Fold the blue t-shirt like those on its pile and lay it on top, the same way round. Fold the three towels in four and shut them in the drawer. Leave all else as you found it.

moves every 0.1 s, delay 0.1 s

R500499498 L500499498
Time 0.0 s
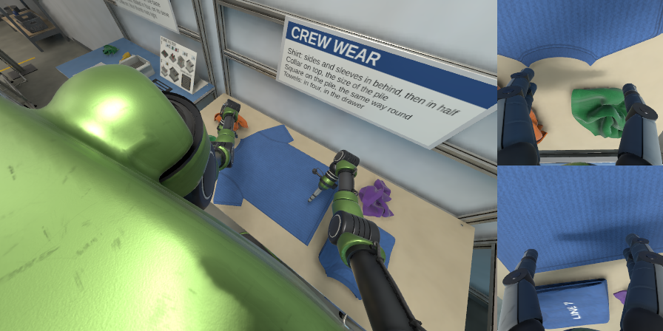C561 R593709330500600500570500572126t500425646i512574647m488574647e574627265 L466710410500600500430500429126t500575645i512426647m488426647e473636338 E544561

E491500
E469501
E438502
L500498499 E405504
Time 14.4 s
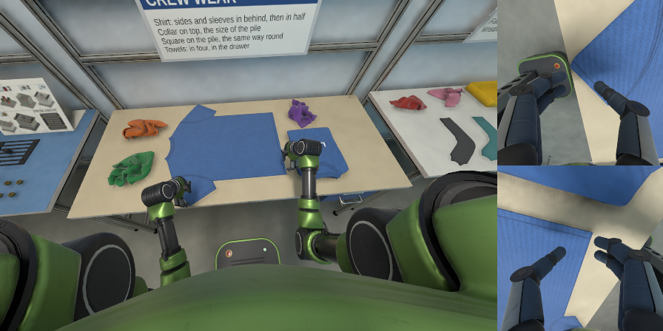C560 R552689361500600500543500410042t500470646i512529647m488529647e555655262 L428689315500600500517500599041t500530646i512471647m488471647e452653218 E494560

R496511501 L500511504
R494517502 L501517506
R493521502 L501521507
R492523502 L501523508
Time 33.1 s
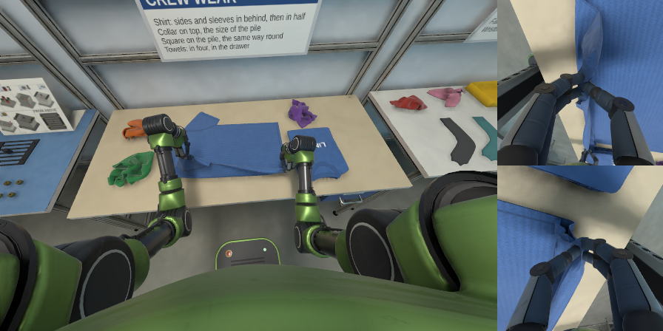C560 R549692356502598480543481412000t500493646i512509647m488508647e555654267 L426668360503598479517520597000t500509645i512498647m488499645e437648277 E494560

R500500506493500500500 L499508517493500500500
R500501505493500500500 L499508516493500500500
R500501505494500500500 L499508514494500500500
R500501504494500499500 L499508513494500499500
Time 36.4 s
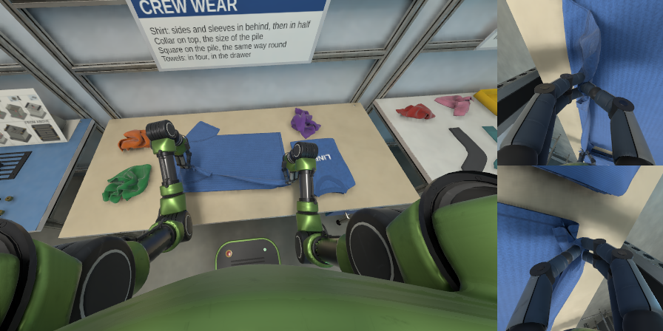C560 R551693339504594466543468416000t500493646i512509647m488508647e555655258 L427673348504594466517533593000t500508644i512498647m488500645e438649272 E494560

R502499477 L502499476 B517501499
R502499477 L502499477 B517500499
R502499479 L502500478 B516500500
R503500479 L503500478 B516500500
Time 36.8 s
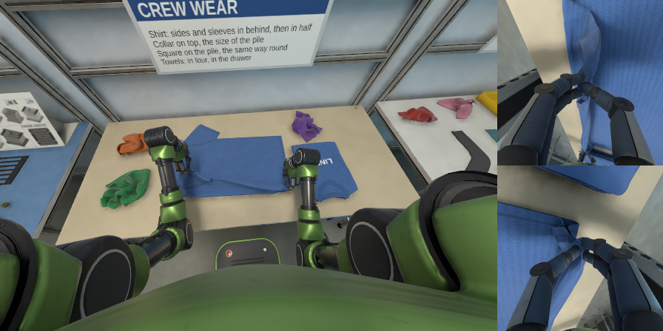C560 R552693331504594466543468416000t500493646i512509647m488508647e555656251 L428673341504594466517533593000t500508644i512498647m488500645e439651266 E494560

R502500479 L502499478 B516500500
R502499479 L502499479 B515500500
R502499480 L502499480 B514500500
R502499481 L502500481499499500500 B513500500
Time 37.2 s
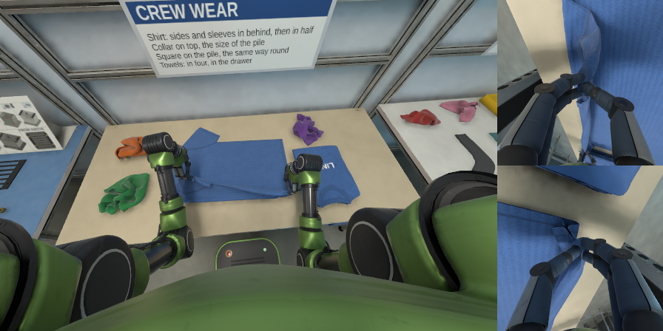C560 R552693325504594466543468416000t500493646i512509647m488508647e554656245 L429673334504594466517533593000t500508644i512499647m488500645e440653260 E494560

R502500482 L502499481 B513500500
R502500483500499500500 L502499483 B512501500
R502500485 L501500484500500500500 B511501500
R501499486 L501500486 B510500500
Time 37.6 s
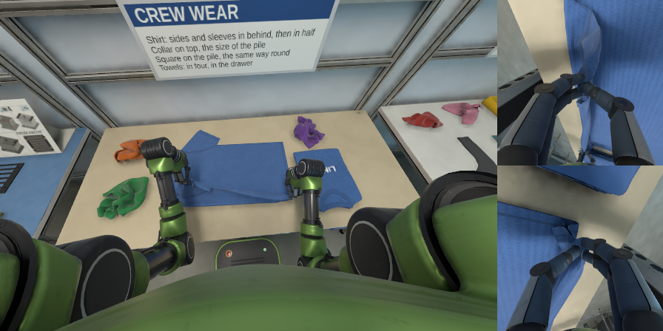C560 R553693319504594466543468416000t500493646i512509647m488508647e554655239 L429673328504594465516534593000t500508644i512499647m488500645e441654256 E494560

R501499487 L501499486 B509500500
R502500488 L502499488 B508500500
R501500490 L501499490 B507500500
R501499492 L501500491 B506500500
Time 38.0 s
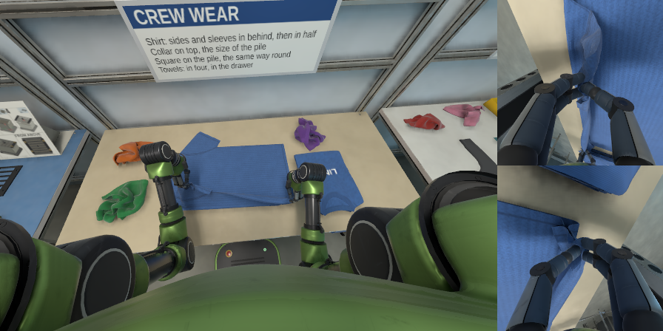C560 R553693315504594466544468416000t500493646i512509647m488508647e554654235 L430673324504594466516533593000t500508644i512498647m488500645e442655252 E494560

R501499493 L501500493 B504500500
R501500494 L501499494 B503500499
hold
hold
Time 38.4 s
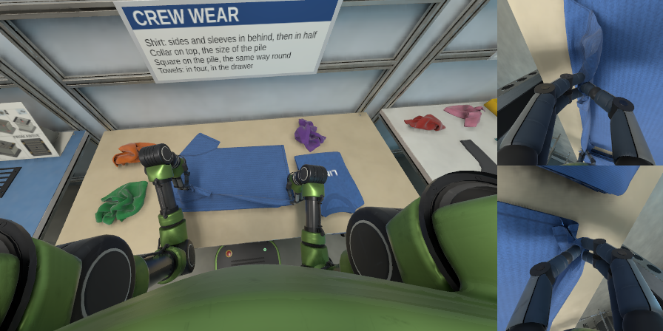C560 R554693313504594466544468416000t500493646i512509647m488508647e554654233 L430673322504594466516533593000t500508644i512498647m488500645e442655250 E494560

R500499499
hold
hold
hold
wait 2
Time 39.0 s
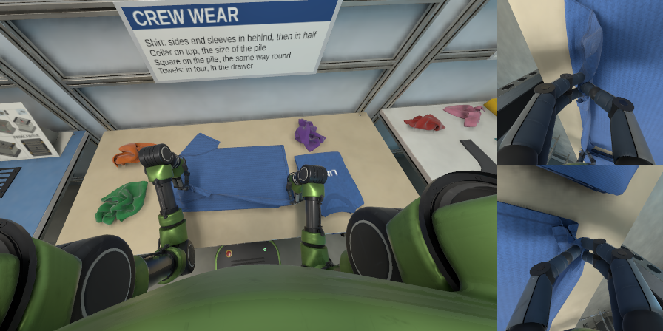C560 R554693313504594466544468416000t500493646i512509647m488508647e553654233 L430673322504594465516533593000t500508644i512499647m488500645e442655250 E494560

R500500500498500500500 L500503502497500500500
R500501501495500500500 L500506505494500500500
R500502502493500499500 L500510509491500499500
R500502503492500499500 L499512511490500499500
R500502504491500499500 L499513511489500499500
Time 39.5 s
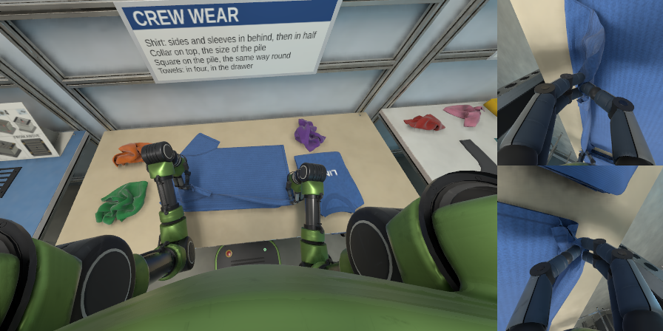C560 R554694314504593462544464417000t500493646i512509647m488508647e554654236 L430675324505592460517538591000t500508644i512499647m488500645e442655254 E494560

R500503503490500499500 L499514511488500499500
R500503504489500499500 L499515511486500499500
R500503503488501499500 L499516512485500499500
R500503504488501499500 L500517513485500499500
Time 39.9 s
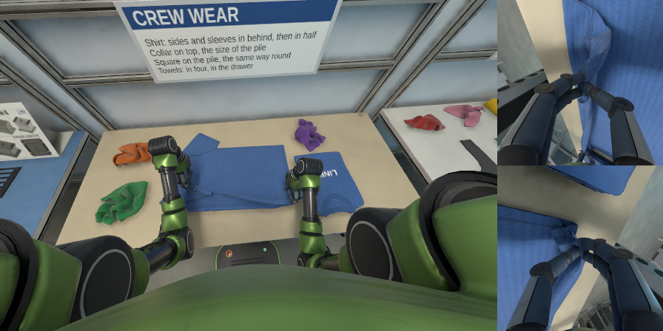C560 R554694315506588452543455422000t500493646i512509647m488508647e554655243 L430680327506585448517551585000t500508644i512499647m488500645e440653262 E494560

R500503504488500499500 L500517512485500499500
R500504504488500499500 L500518511485500498500
R500504504489500499500 L499518511486500498500
R500504504489500499500 L499518510486500498500
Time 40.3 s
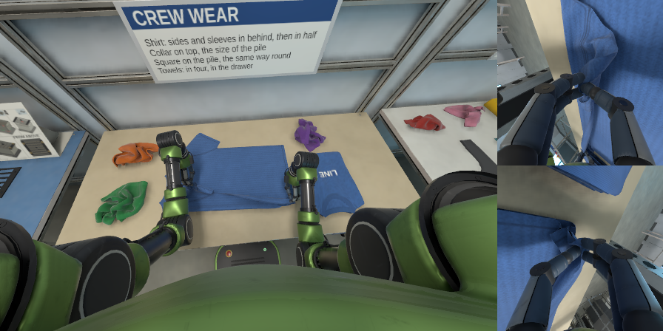C560 R554696316506580440542444429000t500493646i512509647m488508647e555656251 L430685331507574433518565574000t500508644i512498647m488500644e439650272 E494560

R500504504490500499500 L499517510487500499500
R500505503490500499500 L499516509487500499500
R500504503491500499500 L499516508488500499500
R499504503491500499500 L500515507489500499500
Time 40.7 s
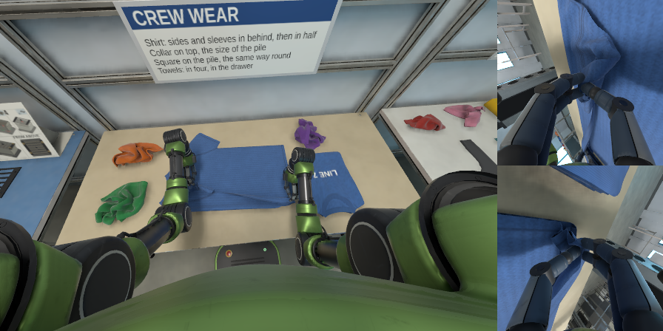C560 R554697317507572431541435436000t500493646i512509647m488508647e555655258 L429691334508562422519576563000t500508644i512498647m488501644e437646281 E494560

R499503503492500499500 L500514505489500499500
R500503502493500499500 L500512505490500499500
R500503501494500499500 L500510504492500499500
L500506502495500499500
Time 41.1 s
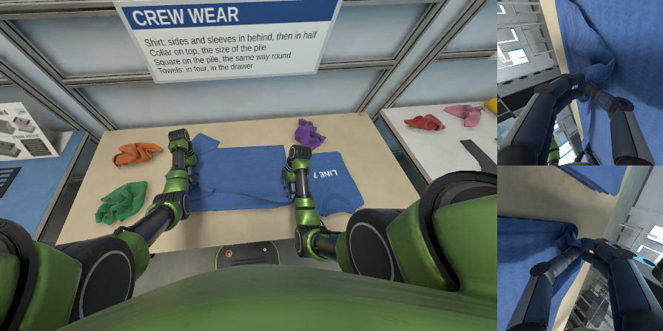C560 R553698318508565424541429443000t500493646i512509647m488508647e555655264 L429696336509551415520583552000t500508644i512499647m488500644e436640290 E494560

R500501500 L500503500
R500500499499500500500
hold
hold
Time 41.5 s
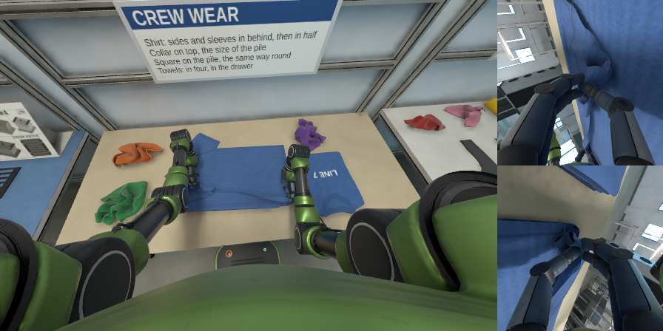C560 R553699318508562422540426446000t500493646i512509647m488508647e555654266 L429698337510547412521585548000t500508644i512499646m488500644e435638294 E494560

hold
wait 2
R500500501 L500500501
R500501502 L500501504501500501500
R500501503 L499501506502500501500
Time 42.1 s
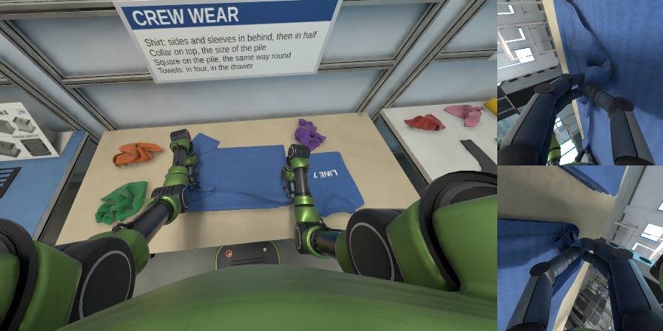C560 R553699318508562422540426446000t500493646i512509647m488508647e555654266 L429698337510547412521585548000t500508644i512499646m488500644e435638294 E494560

R500502503 L499502507
R500502503 L499502507502500500500
R500502503 L500501507502500500500
hold
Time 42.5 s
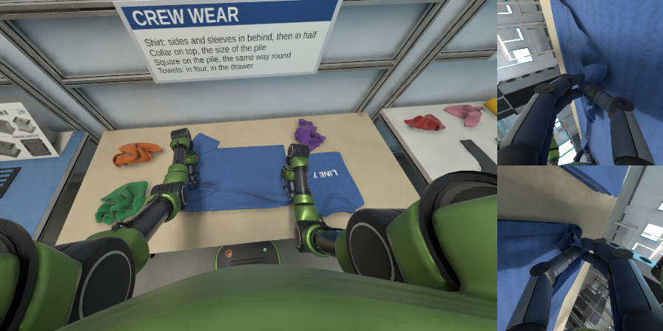C560 R553700320508562422540426446000t500493646i512509647m488508647e555654267 L429699339509549413520584549000t500508644i512499646m488500644e435636296 E494560

L500500502
hold
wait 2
Rt500535475i500474485 L500499499501500500500t500470480m500520487
R500499500501500500500t500524484i500483490m500481489 L500499499502500500500t500480488i500516490m500510493
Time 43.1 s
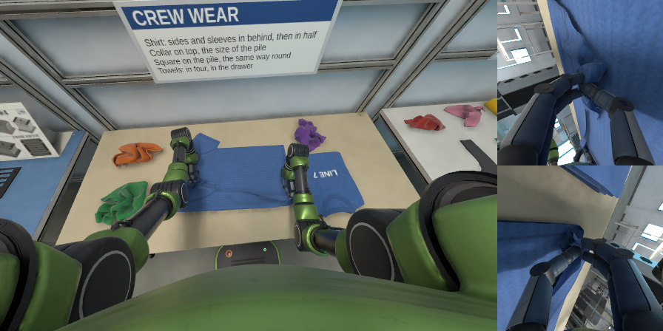C560 R553700320508562422540426446000t500493646i512509647m488508647e555654268 L429699341509550414520584551000t500508644i512499646m488500644e435635297 E494560

Rt500501495i500500497m500500496 L500499500t500500498i500495498m500491500
R500499501t500484499i500513500m500514499 L500499501503500500500t500515501i500482500m500480502
R500500502502500500500t500481500i500516501m500516500 L500499503503500500500t500519502i500479500m500476502
R500500504t500481502i500515502m500516502 L500499504503500501500t500518502i500480501m500480502
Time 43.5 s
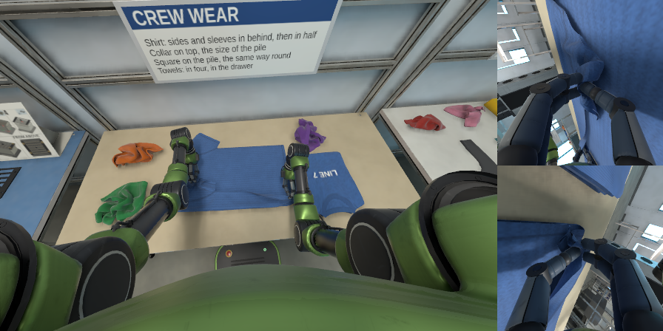C560 R553700321508562422540426446003t500490643i512511645m488511645e555654268 L429699341509552415520583552001t500510643i512493645m488493645e435636296 E494560

R500500504502500500500t500492501i500507501m500507501 L500499505503500501500t500507501i500490501m500491501
R500500505502500500500t500499500i500502500m500502500 L500499506504500501500
R499500507504500500500t500501500i500499500 L499500508507500501500t500499500i500501500m500501500
R499500509507500501500 L499501510510500501500t500499500i500501500
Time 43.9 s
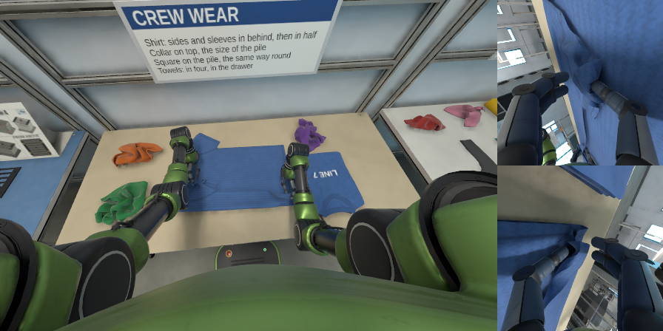C560 R553700322508564424540428444033t500474645i512525647m488524647e555654268 L429699343509555417520581555034t500526645i512475647m488475647e435636296 E494560

R499500512509500501500 L499502514513500501500
R499501515510500501500 L499502517514500501500
R499501517510500501500 L499502519515500501500
R499501519511500501500 L499501521515500502500
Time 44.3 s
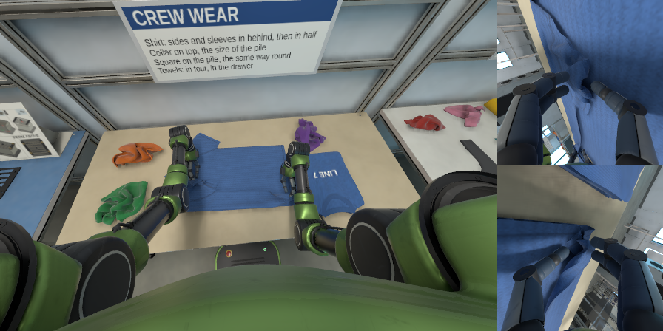C560 R553700325508569428541432439032t500475645i512524647m488524646e555654268 L428700347508563423519575564032t500525645i512476647m488476646e435638294 E494560

R499500519511500501500 L499500522515500502500
R499499518512500502500 L499499522515500502500
R499498518513500502500 L499499521515500501500
R499498518513500502500 L498499521514500501500
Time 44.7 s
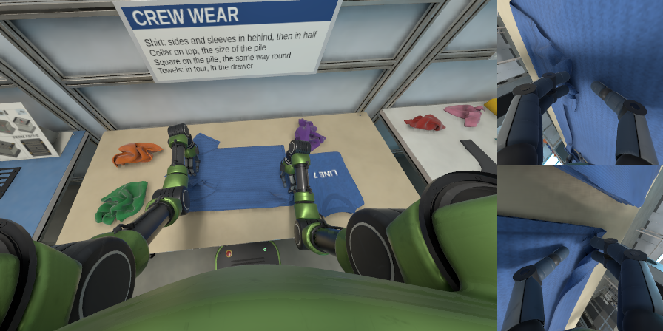C560 R552701333507578438542442430032t500475645i512524647m488524646e555654269 L428701356507577436517562577032t500525645i512476647m488476646e436639292 E494560

R499498518513500501500 L498498520514500501500
R498497519512500501500 L498498520514500502500
R498495518513500501500 L499495518515500502500
R499492517515500501500 L499492516516500502500
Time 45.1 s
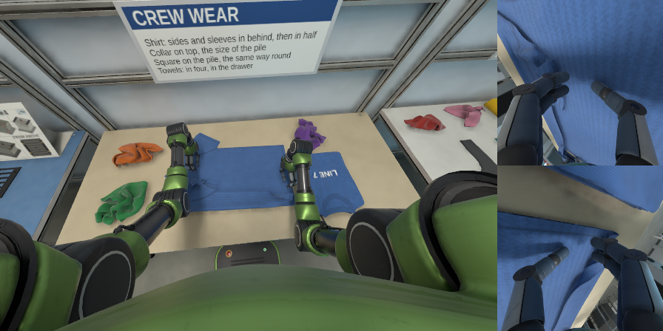C560 R552701340505587450543453423032t500475645i512524647m488524646e555654268 L427701363506586450517549586032t500525645i512476647m488476646e436640291 E494560

R499487516516500502500 L499488514516500502500
R499483515515500502500 L499483512515500502500
R499480515514500502500 L499480510514500501500
R499479515513500501500 L500479510513500501500
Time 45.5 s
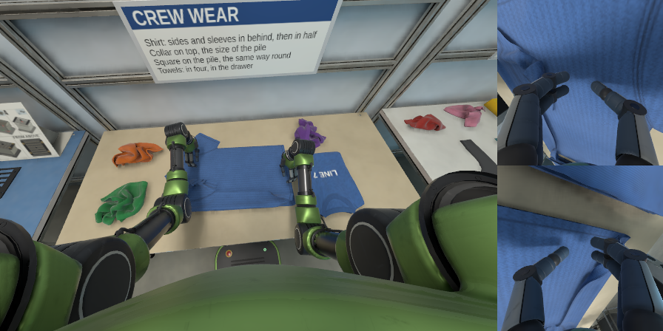C560 R551697346504594466543468416032t500475645i512524647m488524646e555655265 L427698369503594466516534593032t500525645i512476647m488476646e437643286 E494560

R499479514512500501500 L500479509512500501500
R499480512511500501500 L500480508511500501500
R500486507 L500485505
R500492503
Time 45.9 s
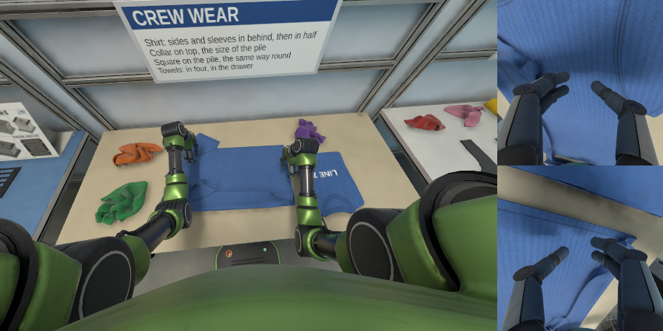C560 R551691351502598479544480412032t500475645i512524647m488524646e555655264 L426691373502598479515520597032t500525645i512476647m488476646e437645283 E494560

R500497501502500500500
hold
hold
hold
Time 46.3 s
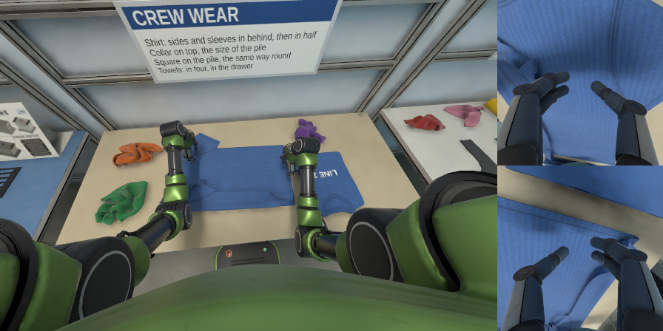C560 R551689353502599483544484412032t500475645i512524647m488524646e555655263 L426689373502598482515517597032t500525645i512476647m488476646e437645282 E494560

R500498487502501500500t500504500i500495500m500495500 L501498486503500501500t500495500i500505500m500505500
R500497476504502501500 L503497472505500501500
R500496466506503501500t500504500i500495500 L504496459506500501500t500495500i500505500
R500496461507504501500t500504500i500495500m500495500 L505496453507500501500t500495500i500505500m500505500
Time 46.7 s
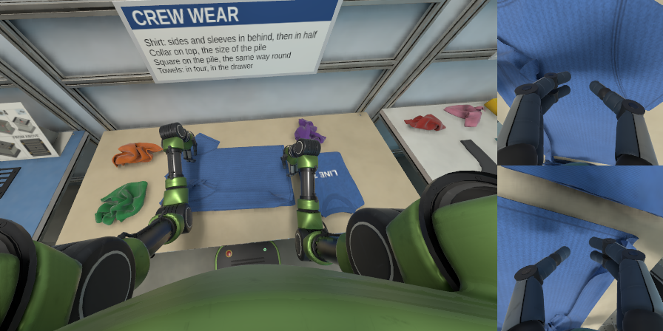C560 R551689349502599485543485411026t500477645i512520647m488521646e555655259 L427689370501599485515515598025t500522645i512479647m488479646e438647277 E494560

R500497458508504500500t500504500i500495500m500495500 L505497450508500501500t500495500i500505500m500505500
R501498457509504500500t500504500i500495500 L505498450509500501500t500495500i500505500m500505500
R501499456508504500500t500504500i500495500m500495500 L505499451508500500500t500495500i500505500m500505500
R502500455507504501500t500504500i500495500m500495500 L505500452507500500500t500495500i500505500m500505500
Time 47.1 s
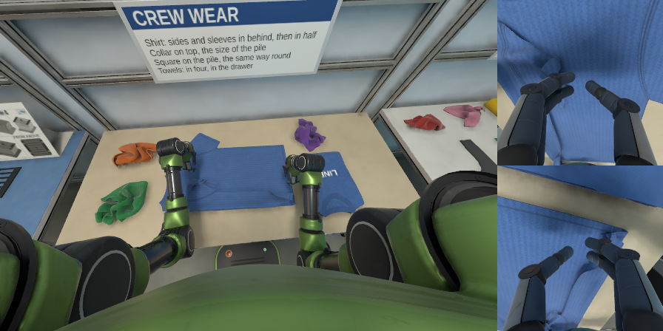C560 R551688337501600494539494408016t500482645i512515647m488516646e554655242 L428688355500600494515506599014t500516645i512485647m488484646e441654259 E494560

R503504454t500504500m500495500 L505504453t500499500i500501500m500501500
R503507453t500504500 L505507455t500493497i500506498m500506498
R503512456t500502499i500497499m500498499 L504511459t500499500i500502500m500502500
R503514461t500509496i500492497m500493497 L504514465t500494498i500505498m500505498
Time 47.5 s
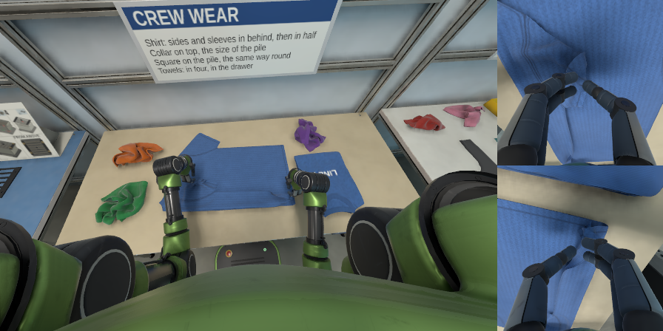C560 R552689323500600500536500407007t500487645i512510647m488511646e553651222 L430689340500600500515500599006t500512645i512489646m488489646e445656241 E494560

R503515471t500502499i500498499m500498499 L503515474t500490496i500509497m500508497
R502514481t500506498i500495498m500495498 L502515482t500502501i500499501m500499501
R501514489t500509496i500493497m500493497 L501515489
R501514493t500510496i500492497m500492497 L501515493
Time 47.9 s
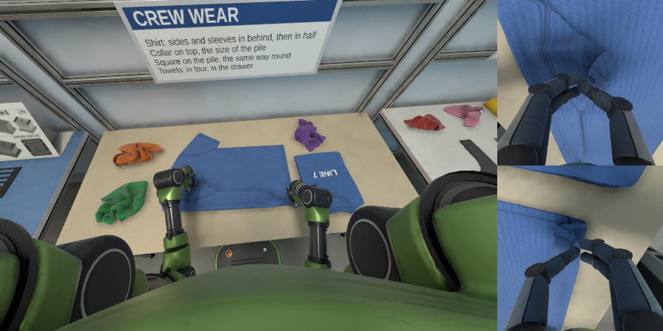C560 R552694312499600500536500407000t500492643i512506645m488507645e550646211 L431694331500600500515500599000t500505643i512495645m488494645e447655231 E494560

R501514495t500495504i500506503m500505503 L501514496
R500514496t500493504i500507503 L500513497i500499500
R500512497i500506502 L500512498
R500511499 L500511498
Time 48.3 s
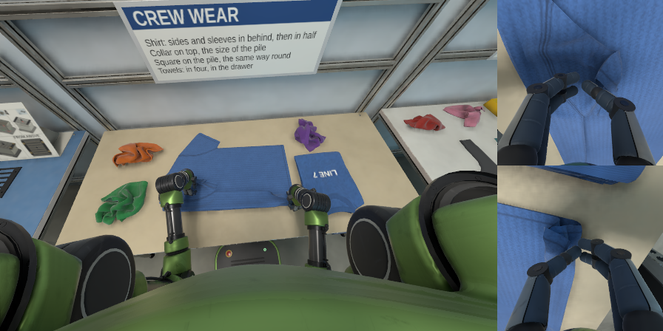C560 R553698310500600499536500407000t500493644i512506645m488506645e550645208 L431698329500600500515500599003t500511645i512491647m488490647e448655228 E494560

L500508499
R500504500
hold
hold
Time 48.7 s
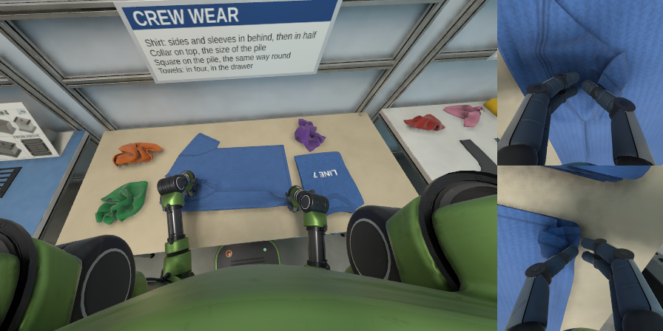C560 R553701310500600500536500407003t500489645i512510647m488509647e550645208 L431702329500600500515500599004t500511645i512490647m488490647e448655228 E494560

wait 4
R500500500 L500499500
hold
hold
R500500503 L500500503
R500500506 L500500507
R499500509 L499500510
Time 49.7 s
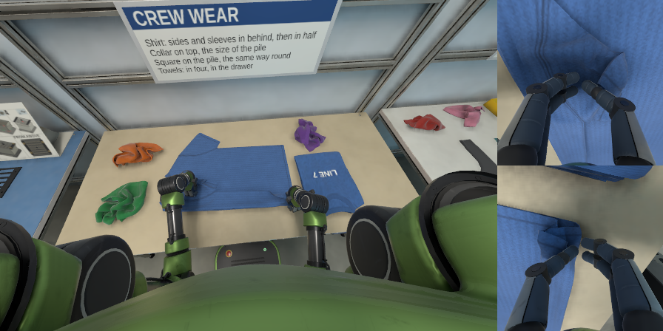C560 R553702311500600500536500407003t500489645i512510647m488509647e550645209 L431702329500600500515500599004t500511645i512490647m488490647e448655228 E494560

R499501511 L499500513
R499501512 L498501514
R499501514 L498501515
R498500515 L498501517
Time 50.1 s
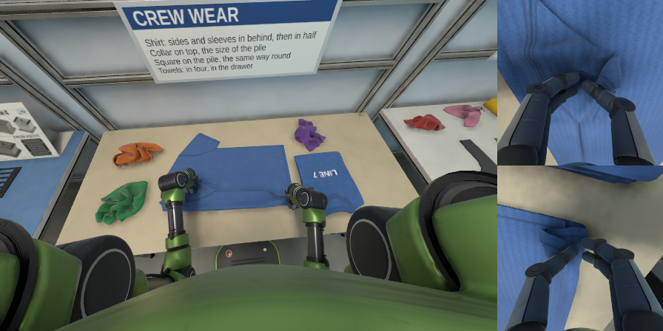C560 R552702314500600499536500407003t500489645i512510647m488509647e551647212 L431702333500600500515500599004t500511645i512490647m488490647e447655232 E494560

R498501516 L498501519
R498501518 L498500521
R498501519 L498500523
R498501521 L498500525
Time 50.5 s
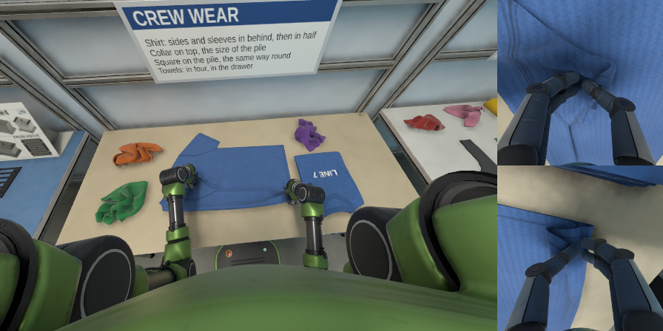C560 R552702319500600499536500407003t500489645i512510647m488509647e552649217 L430702338500600500515500599004t500511645i512490647m488490647e445656238 E494560

R498501522501500500500 L497501527
R498501522 L497501528
R498501523 L497500528
R497500523 L497499528
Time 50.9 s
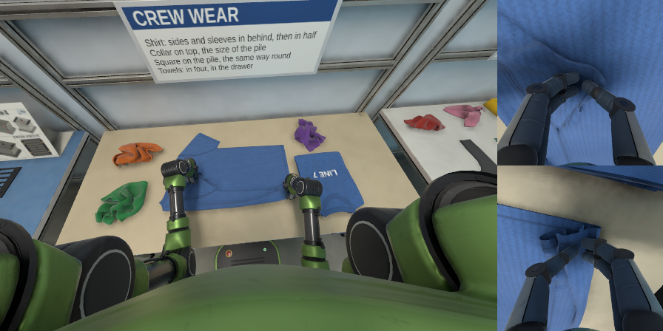C560 R551703327500600500536500407003t500489645i512510647m488509647e553652224 L429703348500600500515500599004t500511645i512490647m488490647e443655246 E494560

R497500523 L497499528
R498499522 L498499528
R498499522 L498499528
R498499522 L497499527
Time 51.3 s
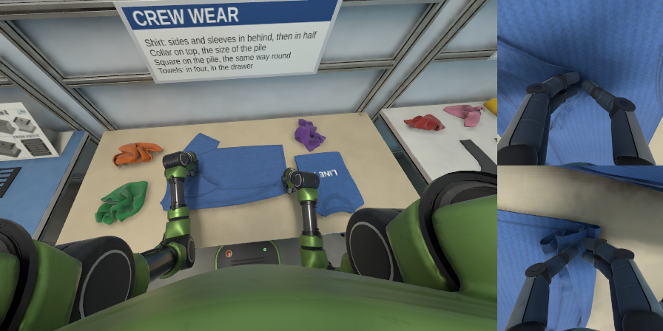C560 R550703334500600500536500407003t500489645i512510647m488510647e554654232 L428703357500600500515500599004t500511645i512490647m488490647e442654256 E494560

R497499522 L497498526
R498497521 L497496524
R498494521 L498494523
R499490520 L498490522
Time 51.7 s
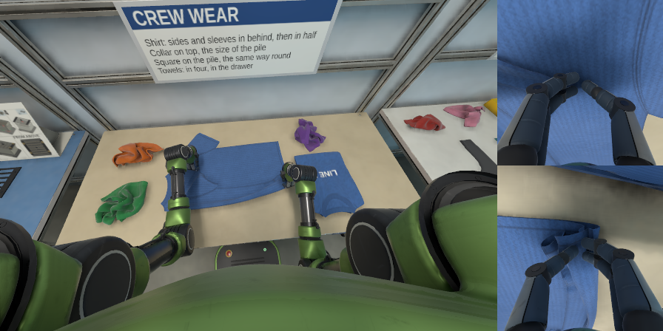C560 R549703342500600500536500407004t500489645i512510647m488510647e554655239 L427703366500600500515500599004t500511645i512490647m488490647e440652264 E494560

R499486519 L498486521
R499483519 L498483518
R499481518 L498481517
R499481516 L498481515
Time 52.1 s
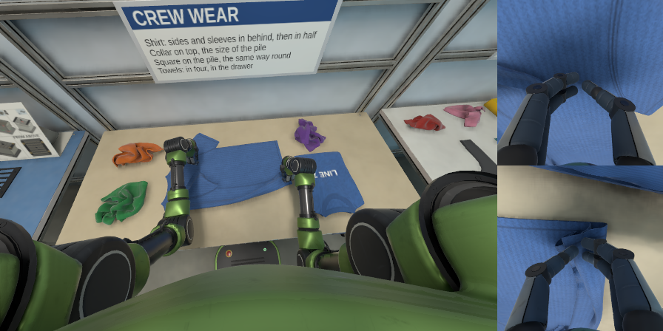C560 R549699348500600500536500407004t500489645i512510647m488510647e555656246 L426699373500600500515500599004t500511645i512490647m488490647e439650271 E494560

R499482514 L498482513
R499488509 L499487509
R500493505
hold
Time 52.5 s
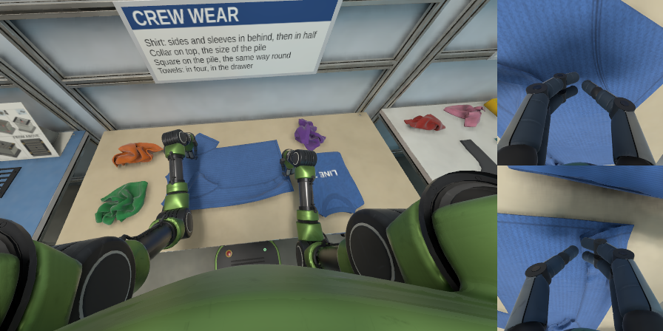C560 R548693353500600500536500407004t500489645i512510647m488510647e555656252 L426694378500600500515500599004t500511645i512490647m488490647e438648276 E494560

hold
hold
L500499499
B505500500
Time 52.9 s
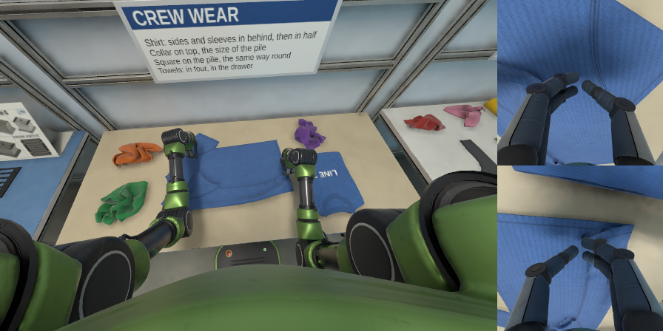C560 R549693354500600500536500407004t500489645i512510647m488510647e555656253 L426693379500600500515500599004t500511645i512490647m488490647e438648277 E494560

B516500500
B529500500
B539500501
B544499501
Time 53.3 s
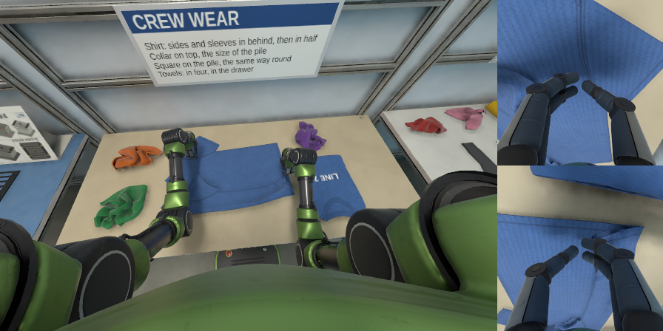C560 R548693355500600501536501407004t500489645i512510647m488510647e555656253 L426692380500600500515500599004t500511645i512490647m488490647e438648277 E494560

B543499501
B535500500
B523500500
B509500500
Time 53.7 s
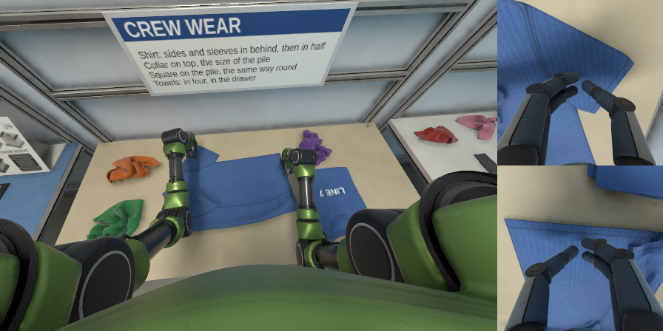C560 R549694352500600500536500407004t500489645i512510647m488510647e555655249 L426694377500600499515501599004t500511645i512490647m488490647e438648273 E494560

hold
hold
hold
hold
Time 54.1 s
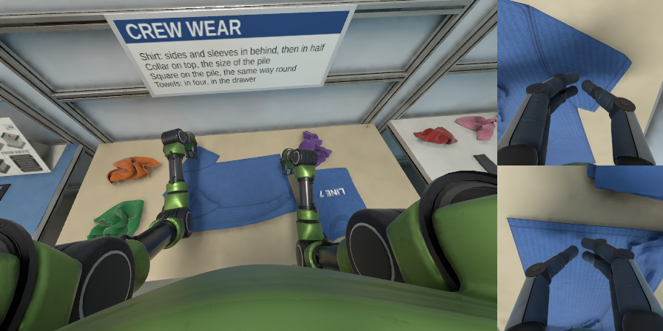C560 R549692354500600501536501407004t500489645i512510647m488510647e555656254 L426692379500600500515500599004t500511645i512490647m488490647e438648277 E494560

hold
hold
hold
hold
